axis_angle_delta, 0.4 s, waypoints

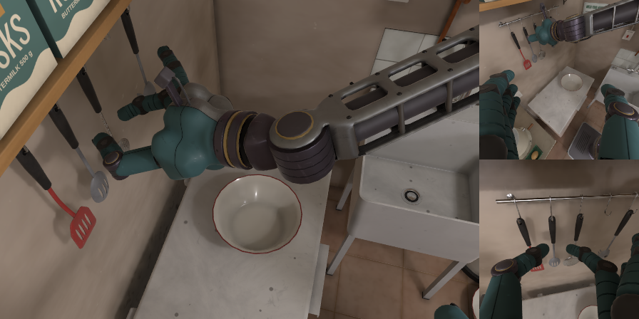R 917 -172 736, 93 -17 -33, -17 -98 1, 40, tips 0 -39 231, 37 163 208, 0 29 233, -37 163 208. L 486 125 812, 55 -68 -48, -79 -61 -4, 202, tips 0 120 232, 37 -117 234, 0 -117 234, -37 -117 234. Camera 582 210 1262, 17 -56 -81, -96 -26 -2

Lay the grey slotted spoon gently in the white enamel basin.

right position: 1.5 1.1 0.2; rotation: 0.27 -0.95 -0.14 1.6; gripper: 2.4; thumb: 0.0 0.6 -0.1; index: 0.0 -0.4 0.2; middle: 0.0 -0.4 -0.2; ring: 0.0 -0.4 0.2
left position: -0.1 0.0 0.0; rotation: -0.02 0.05 -1.00 0.3
